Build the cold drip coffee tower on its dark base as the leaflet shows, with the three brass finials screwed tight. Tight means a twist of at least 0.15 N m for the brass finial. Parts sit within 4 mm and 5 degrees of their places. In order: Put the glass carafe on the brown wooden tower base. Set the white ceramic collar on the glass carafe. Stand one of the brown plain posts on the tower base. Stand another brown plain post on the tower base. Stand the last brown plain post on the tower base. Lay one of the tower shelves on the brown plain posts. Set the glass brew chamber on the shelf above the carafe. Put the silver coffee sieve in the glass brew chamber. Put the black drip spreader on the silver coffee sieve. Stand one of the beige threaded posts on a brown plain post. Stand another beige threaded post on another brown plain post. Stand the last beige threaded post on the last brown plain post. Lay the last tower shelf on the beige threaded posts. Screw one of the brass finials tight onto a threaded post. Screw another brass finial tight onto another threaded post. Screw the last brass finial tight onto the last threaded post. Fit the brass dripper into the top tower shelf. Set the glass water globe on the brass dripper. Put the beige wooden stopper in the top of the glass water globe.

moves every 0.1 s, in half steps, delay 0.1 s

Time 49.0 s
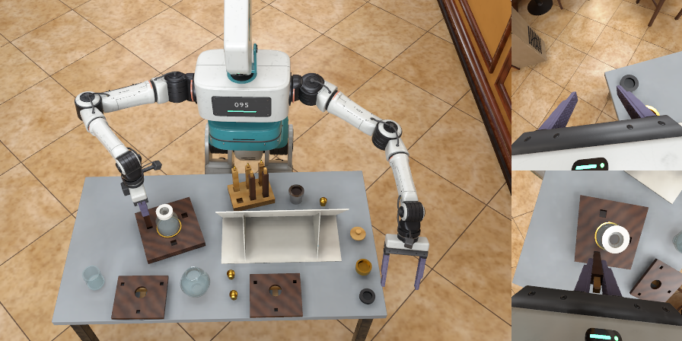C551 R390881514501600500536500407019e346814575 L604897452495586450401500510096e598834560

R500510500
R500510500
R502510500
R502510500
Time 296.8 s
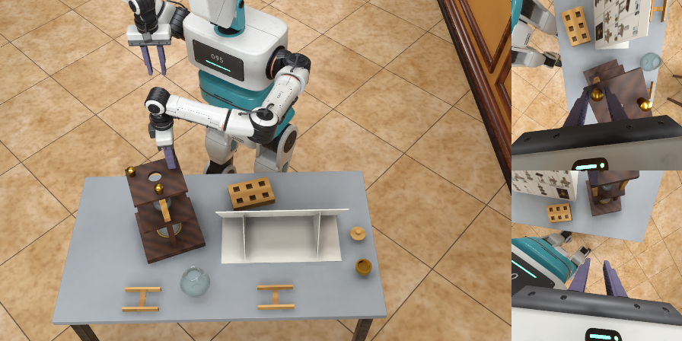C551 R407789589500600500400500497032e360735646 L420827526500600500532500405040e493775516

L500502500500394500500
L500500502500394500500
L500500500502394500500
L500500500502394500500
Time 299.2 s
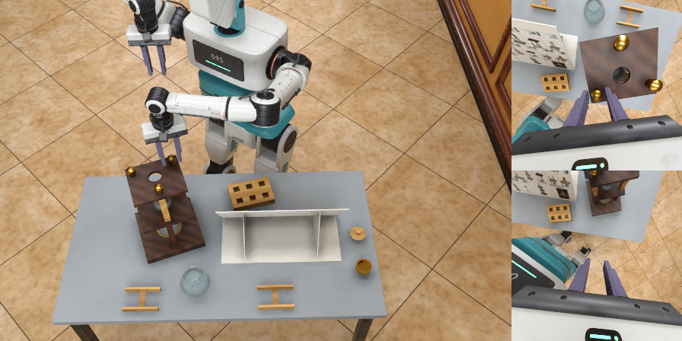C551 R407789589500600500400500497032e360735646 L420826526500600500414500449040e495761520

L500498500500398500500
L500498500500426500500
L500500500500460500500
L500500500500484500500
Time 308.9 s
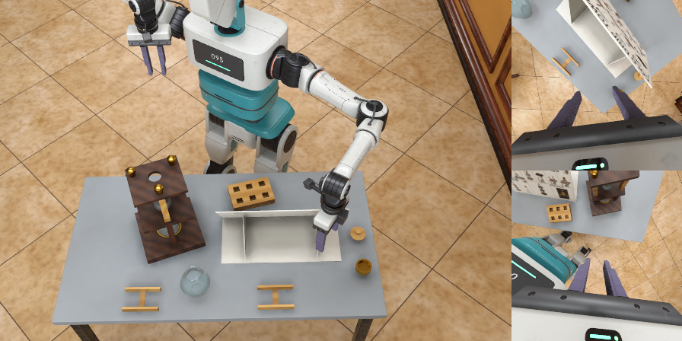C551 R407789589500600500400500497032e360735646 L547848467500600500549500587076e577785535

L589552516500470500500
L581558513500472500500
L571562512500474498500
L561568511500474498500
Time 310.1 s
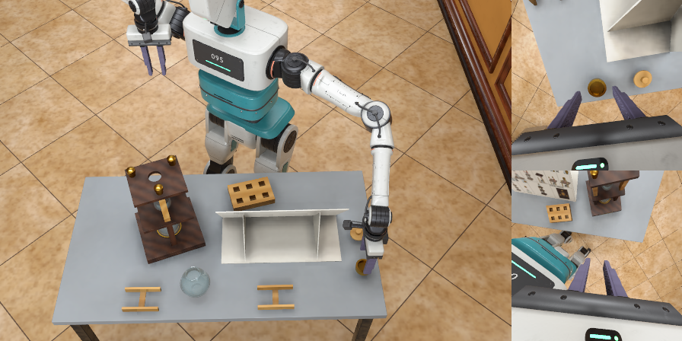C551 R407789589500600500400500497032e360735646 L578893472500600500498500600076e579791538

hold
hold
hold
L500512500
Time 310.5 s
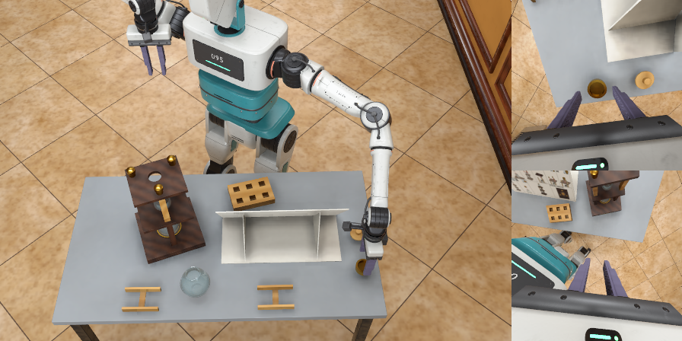C551 R407789589500600500400500497032e360735646 L578894472500600500498500600076e579791538

L502526500500498500500
L502536500
L502540500
L500534500
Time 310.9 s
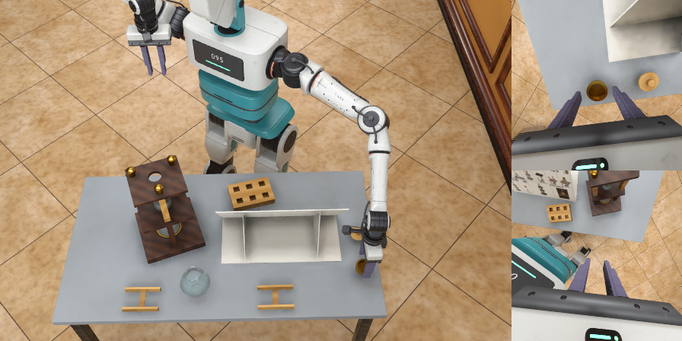C551 R407789589500600500400500497032e360735646 L578900472500600500497500600076e577792536

L500524500
L500512500
hold
L500500500
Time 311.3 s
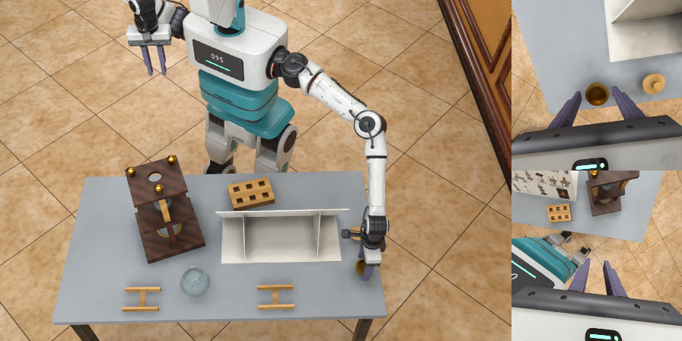C551 R407789589500600500400500497032e360735646 L578904472500600500497500600076e575794534

L500500500500500500460
L500500500500500500460
L500500500500500500460
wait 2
L500500500500500500460
L500500500500500500490
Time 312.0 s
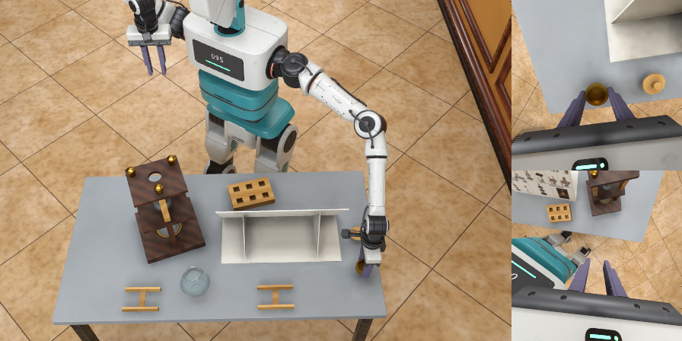C551 R407789589500600500400500497032e360735646 L578904472500600500497500600053e575794534

L500500500500500500490
L500500500500500500490
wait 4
L500480500
L498456500
L494430499500502500500
L490410499
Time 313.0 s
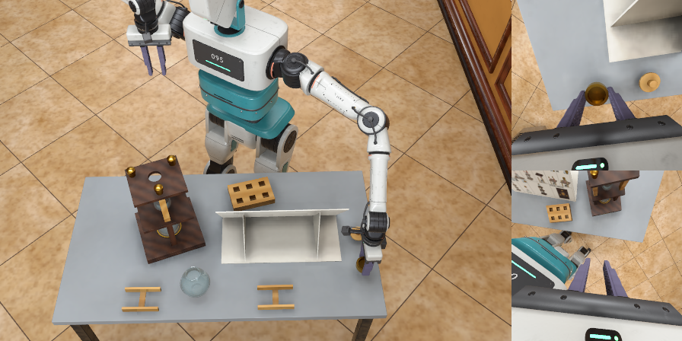C551 R407789589500600500400500497032e360735646 L577895472500600500498500600053e579791538

L482400496500504500500
L472400494502504500500
L465406491502504500500
L459414490
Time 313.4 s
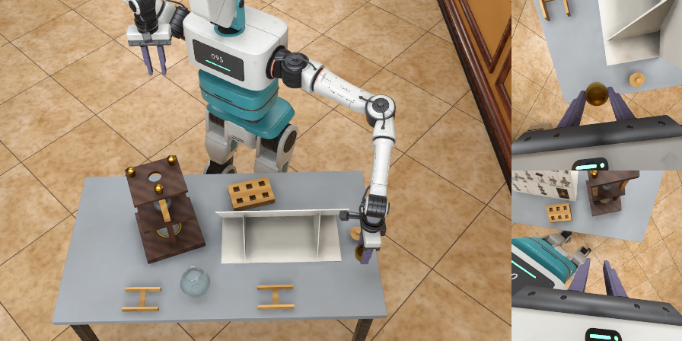C551 R407789589500600500400500497032e360735646 L572873471500600500501500600053e583788543

L451420488500502500500
L441424485500504500500
L433430484
L427436484502504500500
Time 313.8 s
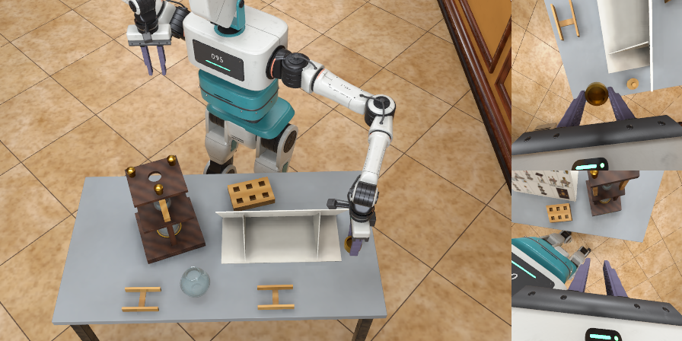C551 R407789589500600500400500497032e360735646 L561858468500600500503500600053e582787541

Re502500500 L421442481e467484463
L416446479500504500500
L412450478
L407460480500502500500
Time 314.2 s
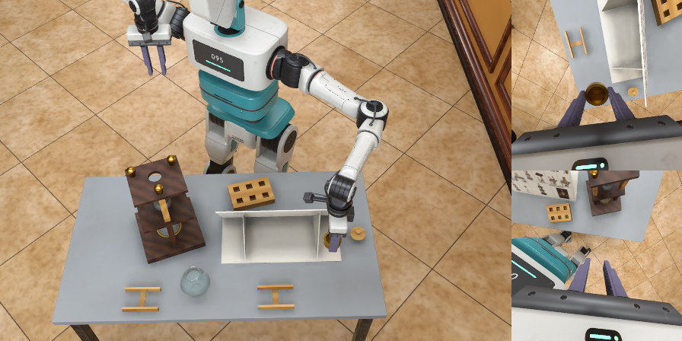C551 R407789589500600500400500497032e361735646 L541844463500600500505500600053e572783531

L404462477500504502500
L402466477500504502500
L401466483500504500500
L401466489
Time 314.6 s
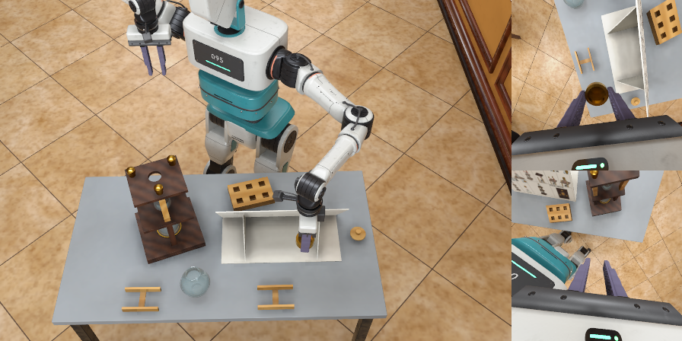C551 R407789589500600500400500497032e361735646 L522837459500600501508499600053e562780523

L400466493498504500500e436474472
L402466497498504502500
L401464503500504502500
L401464511500504500500
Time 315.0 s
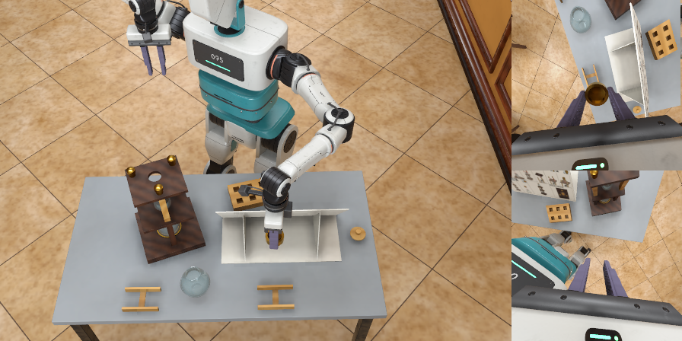C551 R407789589500600500400500497032e361735646 L497828458500600500511500599053e543774515

L402464518
L406464524500504500500
L407464530500504502500
L407464534500504502500
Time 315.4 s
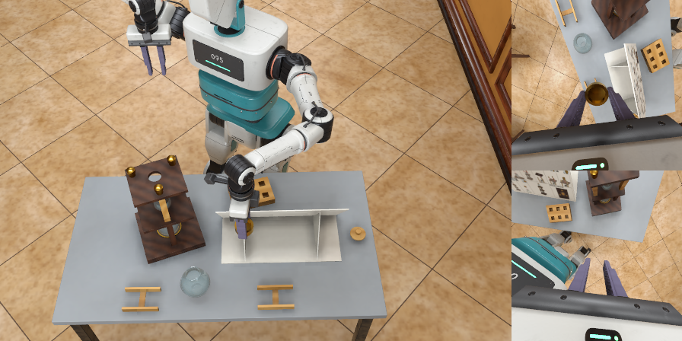C551 R407789589500600500400500497032e361735646 L475820463500600500513500599053e528770513

L410464542
L412464546500502500500
L415466553500504500500
L419466557500504500500
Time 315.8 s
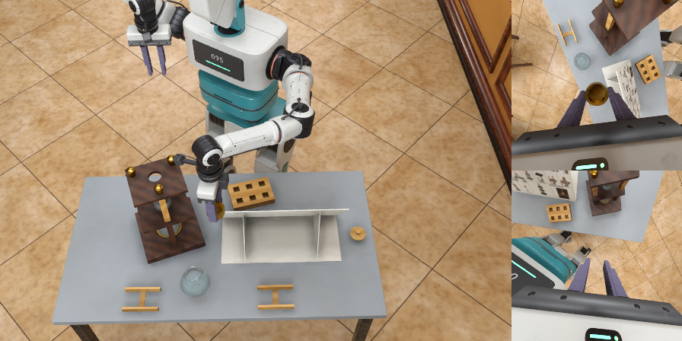C551 R407789589500600500400500497032e361735646 L457814472500600500515500599053e518766513

L421466559500504502500
L422468563500504502500e448474516
L422472565500504500500
L422474567
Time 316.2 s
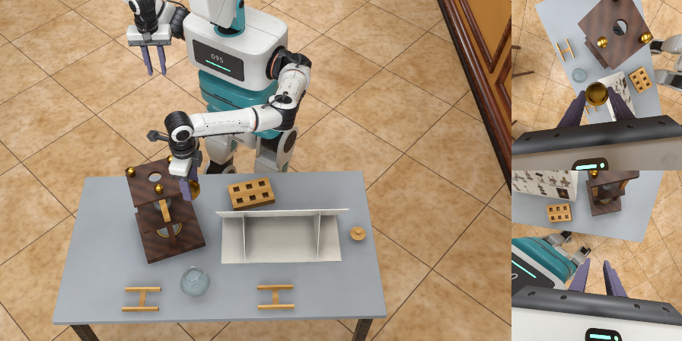C551 R407789589500600500400500497032e361735646 L437806487500600500519500598053e503760517

L422478567500504500500
L424486568
L426498564500502502500
L431508558500504502500
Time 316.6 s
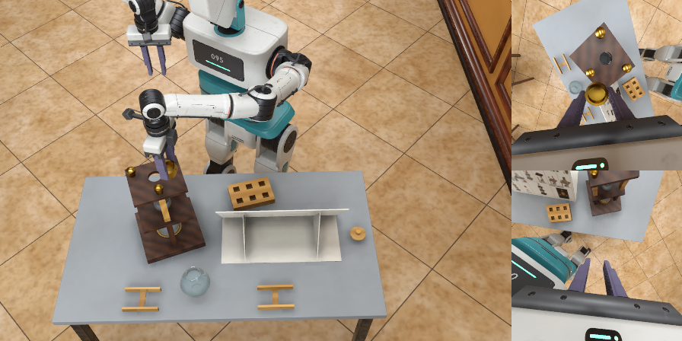C551 R407789589500600500400500497032e361735646 L420803502500600500521500598053e489758523

L441520551
L454530540
L467544529500502500500
L476554520
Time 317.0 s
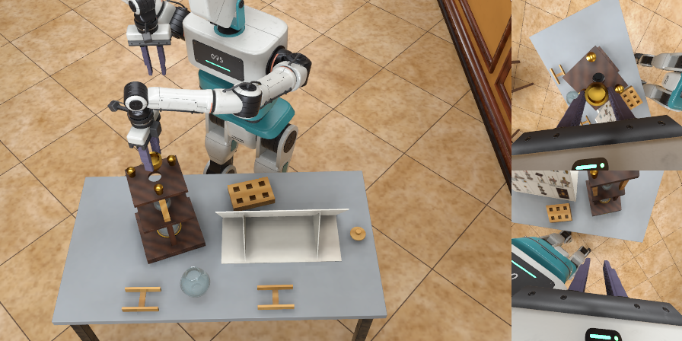C551 R407789589500600500400500497032e361735646 L410808511500600500522500597053e482760526

L487548511
L496534504
L500516500502502502500
L500504500
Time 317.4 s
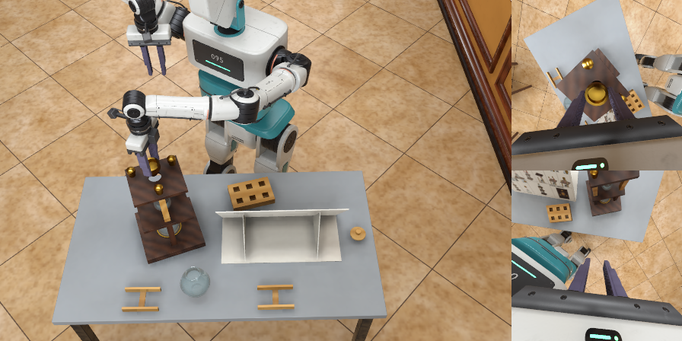C551 R407789589500600500400500497032e361735646 L408818513500600500524500597053e481765525

L500500500500500500500
hold
hold
L500502500
L500506502
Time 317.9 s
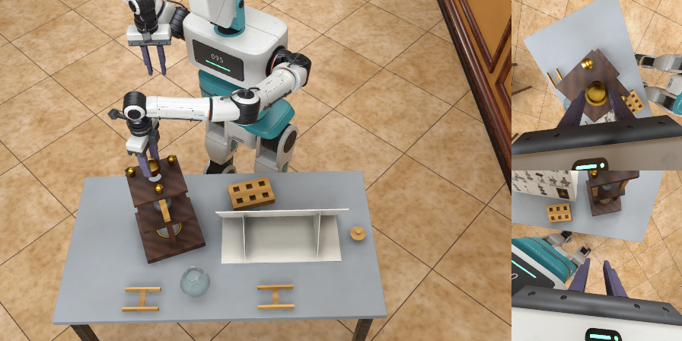C551 R407789589500600500400500497032e361735646 L408818513500600500523500597053e481765525

L502508500
L502508500
L500510500
L500510500
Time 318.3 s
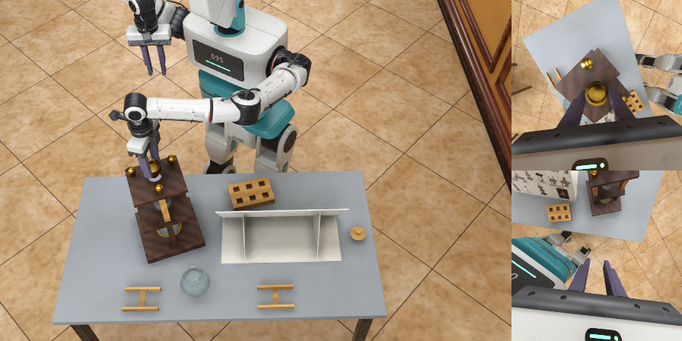C551 R407789589500600500400500497032e361735646 L408820513500600500524500597053e481766525

L500510500
L500510500
L500510500
L500510500
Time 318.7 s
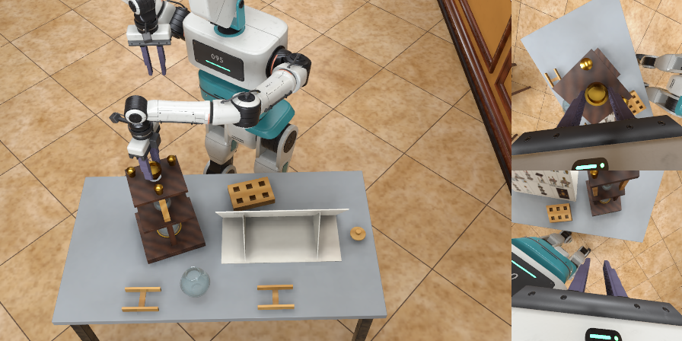C551 R407789589500600500400500497032e361735646 L408822513500600500524500597053e481767524

L500510500
L500510500
L500510500
L500510500
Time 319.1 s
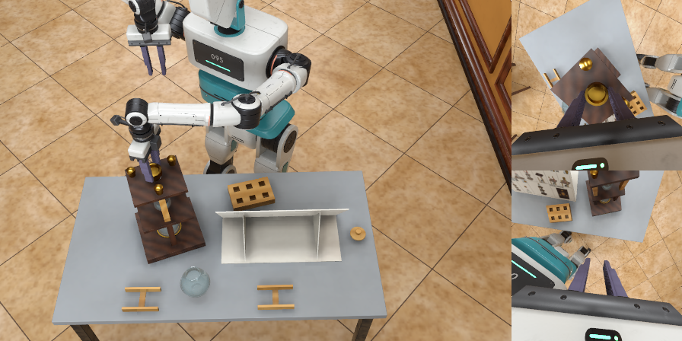C551 R407789589500600500400500497032e361735646 L408825513500600500523500597053e482768523

L500510500
L500510500
L500510500
L500510500
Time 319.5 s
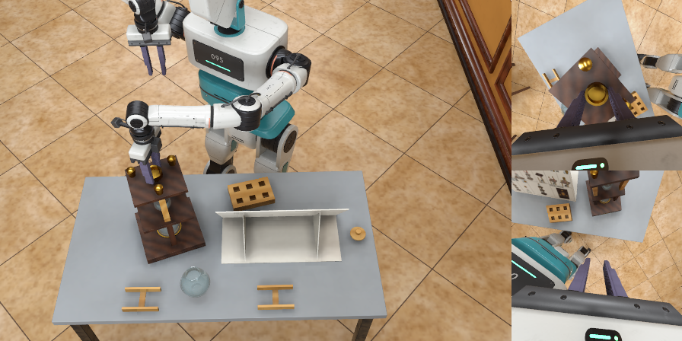C551 R407789589500600500400500497032e361735646 L408827513500600500524500597053e482769523

hold
L500504500500500498500
hold
hold
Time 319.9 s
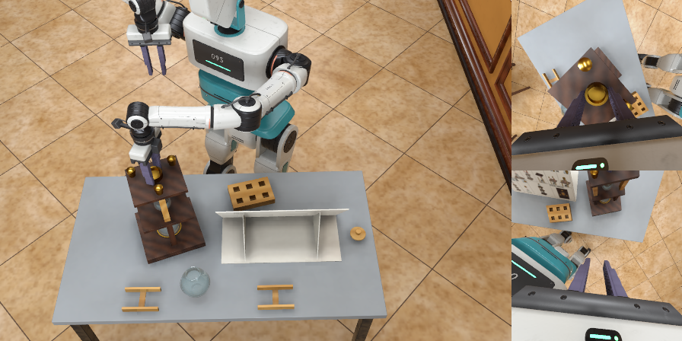C551 R407789589500600500400500497032e361735646 L408828513500600500524500597053e481770523

L500500500500500500500
hold
hold
hold
L500500500500500500517
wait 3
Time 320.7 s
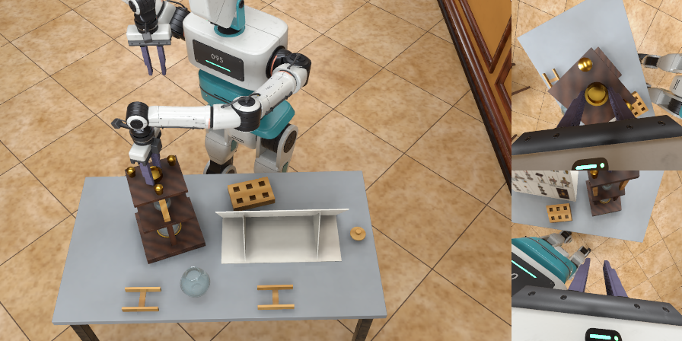C551 R407789589500600500400500497032e361735646 L408828513500600500523501597070e482769523

hold
hold
L500482500
L502462500
L505444494500494502500
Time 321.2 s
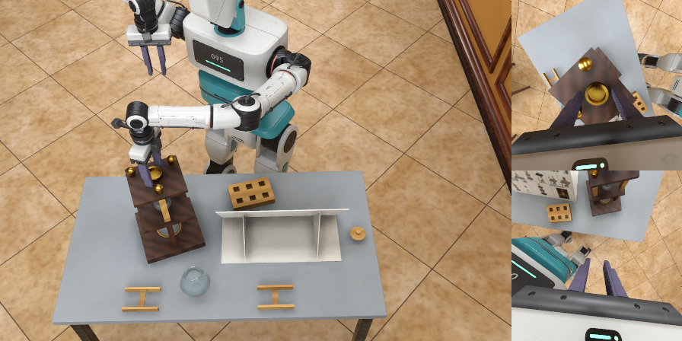C551 R407789589500600500400500497032e361735646 L408826513500600500523500597070e481769523

L508434483500486502506
L517440463502482504500
L527454448501480506500
L534474433501478506500
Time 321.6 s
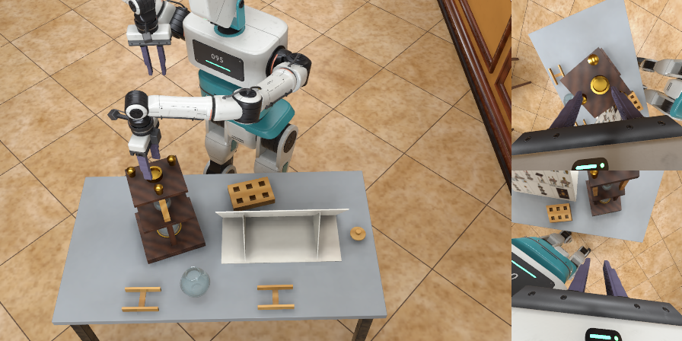C551 R407789589500600500400500497032e361735646 L410813509498600500515500599072e483763524

L539492425502476504500
L541508417499474506500
L544518412499472506500
L544526413499474506500
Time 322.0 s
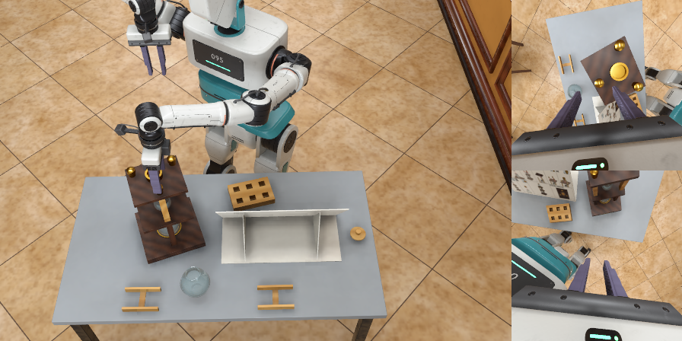C551 R407789589500600500400500497032e361735646 L418811492493600500496500600076e489763521

L537530421497476506500
L534538431497476506500
L530544438497476506500
L527554442497476506500
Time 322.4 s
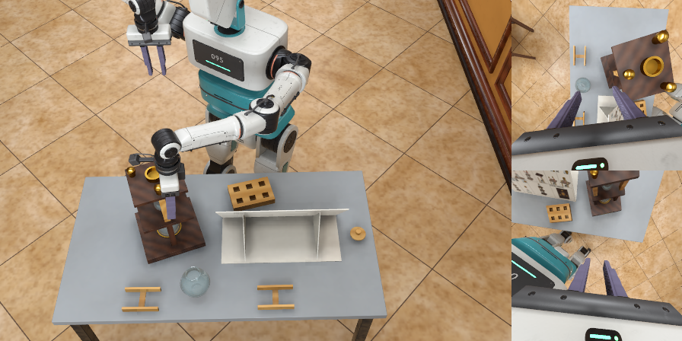C551 R407789589500600500400500497032e361735646 L427817475489599498477499597076e495767517

L527566446497476506500
L522576452497476506500
L520584458495474506500
L515592465495472506500
